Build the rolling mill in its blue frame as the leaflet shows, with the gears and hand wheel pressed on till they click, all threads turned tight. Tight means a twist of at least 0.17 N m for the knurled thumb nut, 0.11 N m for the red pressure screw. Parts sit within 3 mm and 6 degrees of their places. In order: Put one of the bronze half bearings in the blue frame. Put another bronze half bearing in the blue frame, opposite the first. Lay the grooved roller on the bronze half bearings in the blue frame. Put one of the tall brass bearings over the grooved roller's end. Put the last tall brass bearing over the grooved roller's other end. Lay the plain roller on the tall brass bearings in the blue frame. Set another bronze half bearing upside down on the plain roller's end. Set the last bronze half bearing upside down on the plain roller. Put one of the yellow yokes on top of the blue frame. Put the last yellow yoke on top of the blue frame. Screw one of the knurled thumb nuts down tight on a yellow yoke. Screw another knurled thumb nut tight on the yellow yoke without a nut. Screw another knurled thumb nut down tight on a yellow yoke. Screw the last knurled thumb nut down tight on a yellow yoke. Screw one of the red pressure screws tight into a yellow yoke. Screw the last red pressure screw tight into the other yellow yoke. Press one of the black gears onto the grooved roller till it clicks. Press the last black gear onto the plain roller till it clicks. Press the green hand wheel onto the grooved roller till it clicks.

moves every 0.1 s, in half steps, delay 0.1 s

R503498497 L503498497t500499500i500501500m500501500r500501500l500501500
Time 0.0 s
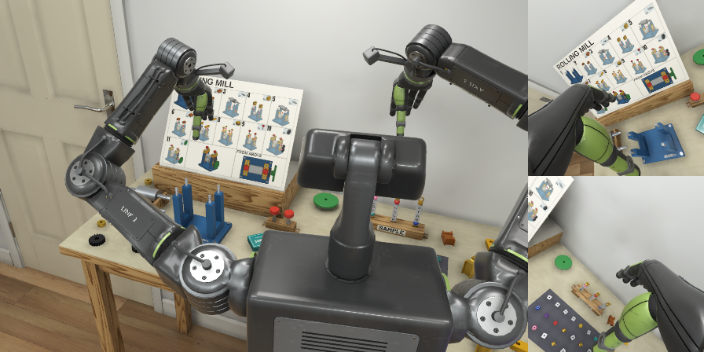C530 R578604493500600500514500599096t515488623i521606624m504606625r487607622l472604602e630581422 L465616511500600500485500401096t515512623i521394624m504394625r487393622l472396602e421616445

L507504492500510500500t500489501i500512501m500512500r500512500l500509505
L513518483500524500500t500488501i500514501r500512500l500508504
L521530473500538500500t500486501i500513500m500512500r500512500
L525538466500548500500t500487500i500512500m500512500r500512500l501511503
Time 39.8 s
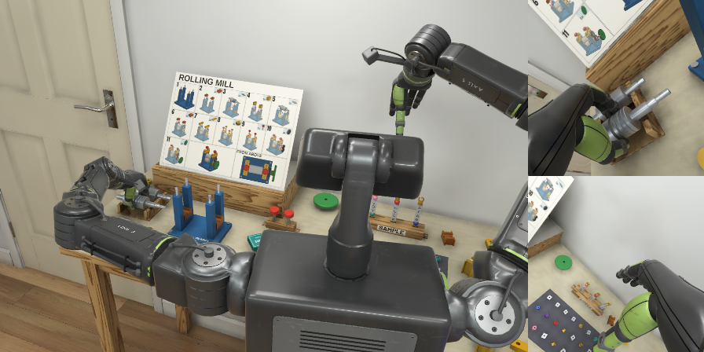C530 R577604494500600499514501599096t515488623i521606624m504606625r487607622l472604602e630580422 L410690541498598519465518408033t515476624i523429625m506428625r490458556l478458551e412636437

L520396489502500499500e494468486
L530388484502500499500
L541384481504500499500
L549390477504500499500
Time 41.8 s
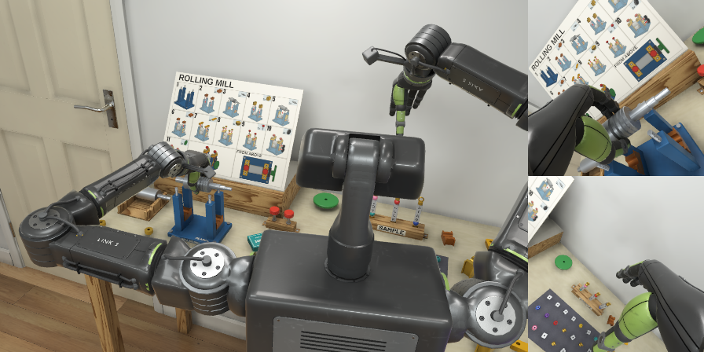C530 R577604494500600499514500599096t515488623i521606624m504606625r487607622l472604602e630580422 L460662519503595532467531411033t516476624i523429625m506429625r490458556l478458551e405632421

hold
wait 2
L501494496
hold
hold
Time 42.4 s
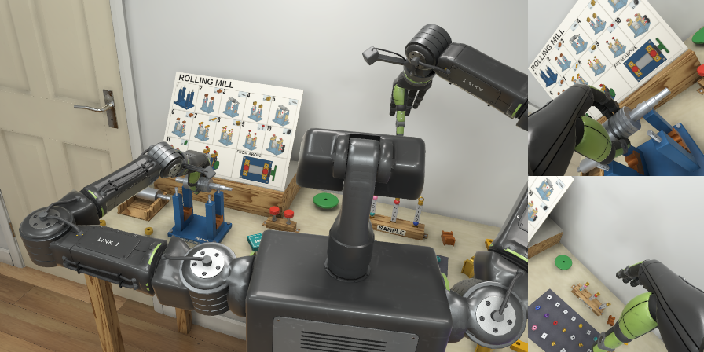C530 R577604494500600499514500599096t515488623i521606624m504606625r487607622l472604602e630580422 L460662519503595532467531411033t516476624i523429625m506429625r490458556l478458551e405632421

hold
L499504496505500506500
L498518493505502510500
L500530494503502509500
L501534496502502507500
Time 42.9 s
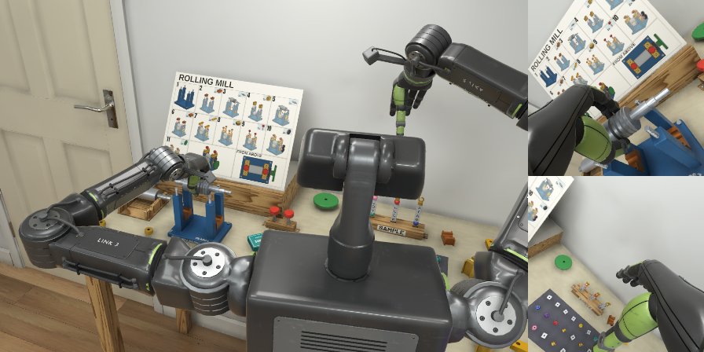C530 R577604493500600499514500599096t515488623i521606624m504606625r487607622l472604602e630580422 L460665519500594534466532412033t516476624i523429625m506429625r490458556l478458551e405633420

L501536496t501467488r500499500
L503534497501500502500
L504528495503500505500
L504522495503500505500
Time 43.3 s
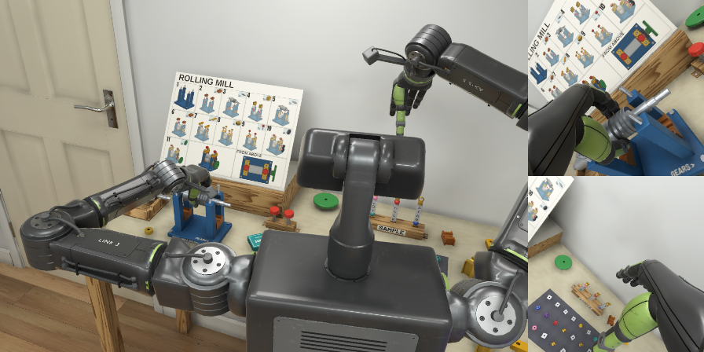C530 R577604494500600499514500599096t515488623i521606624m504606625r487607622l472604602e630580422 L460674519497594535464531412033t515476624i523429625m506429625r490457556l478458551e405634420

L503516497502500507500
L503510497503500509500
L503502497
hold
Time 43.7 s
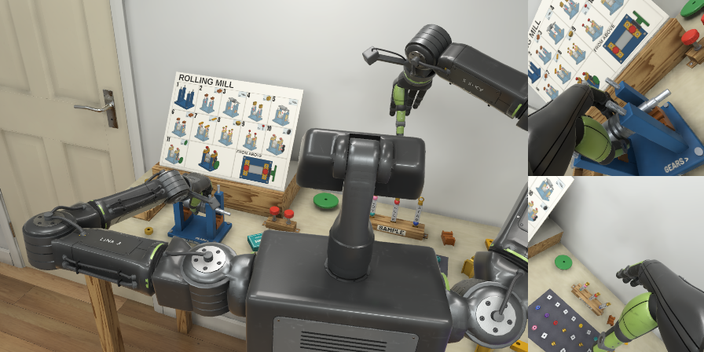C530 R577604493500600499514500599096t515488623i521606624m504606625r487607622l472604602e630580422 L460679519492593536463531413033t515476624i523429625m506429625r490457556l478458551e406635421

hold
L503492497
L503496497
L504502495501498498500
L504504495501496498500
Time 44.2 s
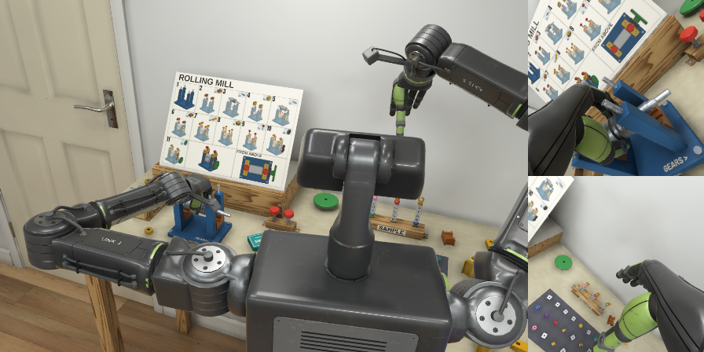C530 R577604493500600500514500599096t515488623i521606624m504606625r487607622l472604602e630580422 L460680519491593537462531413033t515476624i523429625m506429625r490457556l478458551e406635421

L504504495
L503502497
L506500495
L507498496
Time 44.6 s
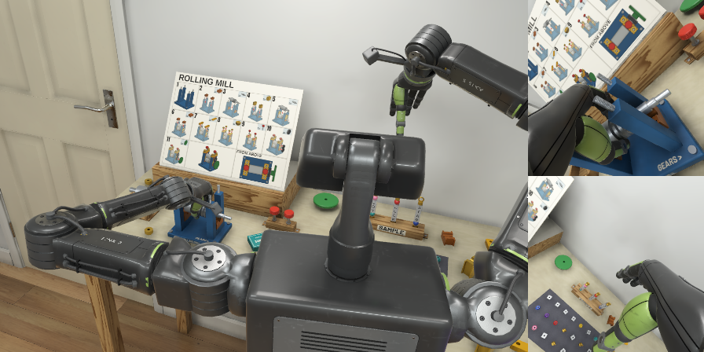C530 R577604494500600499514500599096t515488623i521606624m504606625r487607622l472604602e630580422 L460682519492593536464531412033t515476624i523429625m506429625r490457556l478458551e406635422

L507500496499500498500
L503500497499500496500
L501500496498500493500
L499500496498500493500
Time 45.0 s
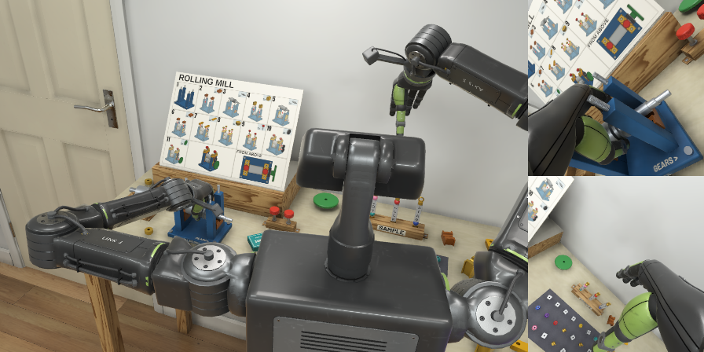C530 R577604494500600499514500599096t515488623i521606624m504606625r487607622l472604602e630580422 L461684519493593536465532412033t514476624i523429625m506429625r490457556l478458551e406635422

L499502498497500491500
L499502498497500491500
L499500498
L501500498499500498500
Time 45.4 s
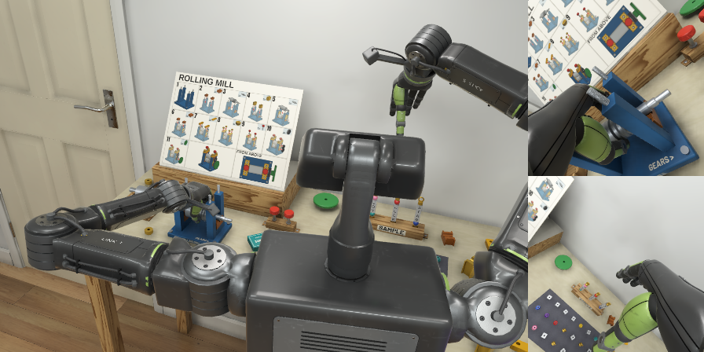C530 R577604493500600500514500599096t515488623i521606624m504606625r487607622l472604602e630580422 L460686519500594534467532411033t514476624i523429625m506428625r490457556l478458551e406635421

L501500498
L501500496
hold
hold
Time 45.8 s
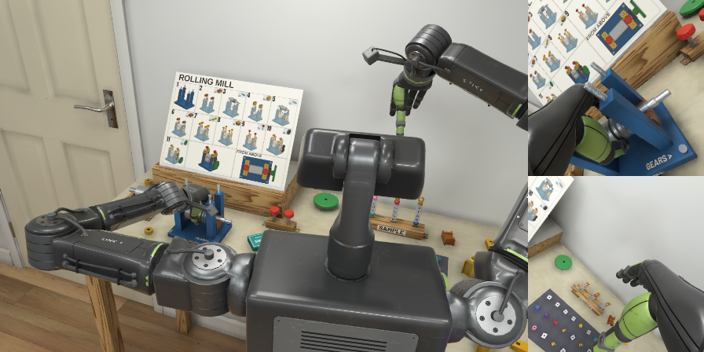C530 R577604494500600499514500599096t515488623i521606624m504606625r487607622l472604602e630580422 L460687519501594533467531411033t514476624i523429625m506428625r490457556l478458551e406636421

hold
L501498496t501483496i500508498m500508498
Lt499500500i500501500m500501500
Lt500502500i500498500m500498500
Lt500504500i499496500m500496500
Lt500509500i500492500m500492500r500501502l500501501
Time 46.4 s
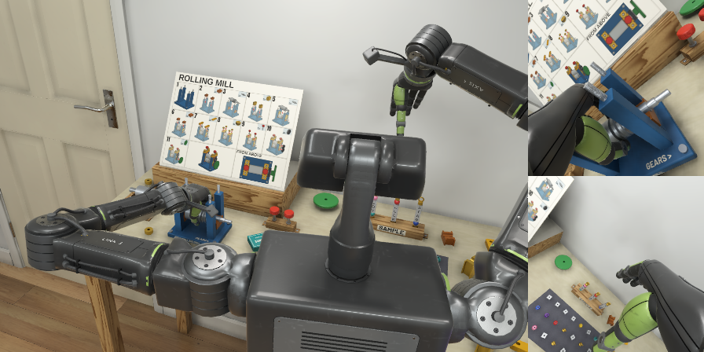C530 R578604493500600500514500599096t515488623i521606624m504606625r487607622l472604602e630580422 L460687519501594533467532411037t514479624i523427625m506426625r490457556l478458551e406636421

Li500492500m500493500r500500504l501503503
Lt501504500i501497500m500498500r500501504l501502505
L503494497r500503504
L502482492i500502500r500503504l500500502
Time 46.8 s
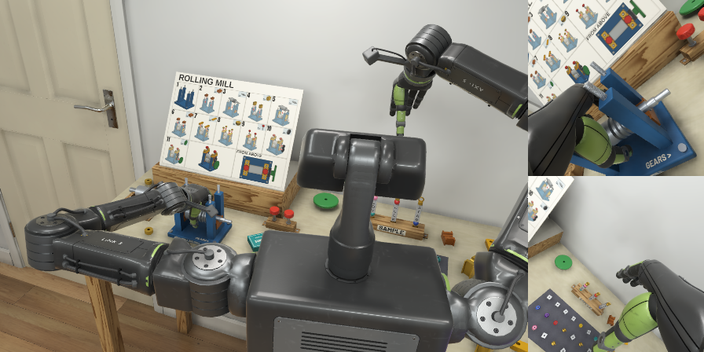C530 R577604493500600500514500599096t515488623i521606624m504606625r487607622l472604602e630580422 L460687519501594533467531411051t515486624i524420625m506420626r490458560l479461555e406636421

L502468488i500501500r500501505l500500502
L500450485
L500436485501500498500l500500502
L502424492l500500502
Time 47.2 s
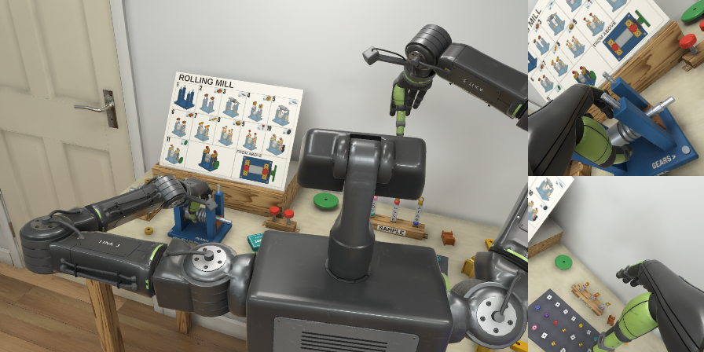C530 R577604493500600499514500599096t515488623i521606624m504606625r487607622l472604602e630580422 L460680517501594533467531411050t515486624i524421625m506421626r490460565l478461557e405635419

L502420499
L501424504l501500502
L501434504
L503442503
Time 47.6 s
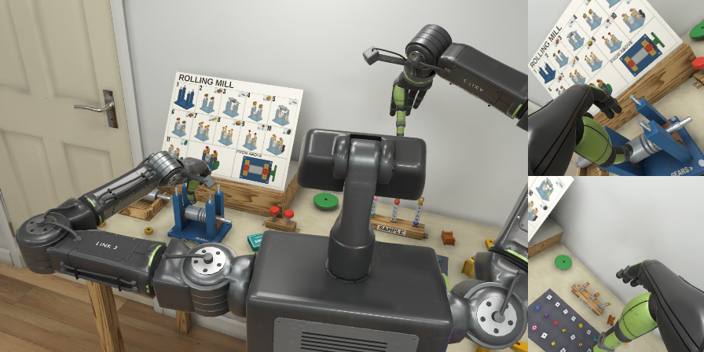C530 R578604493500600500514500599096t515488623i521606624m504606625r487607622l472604602e630580422 L460664517502594533467532411050t515486624i524421625m506421626r490460566l479461559e405634418

L502448501
L502466501
hold
hold
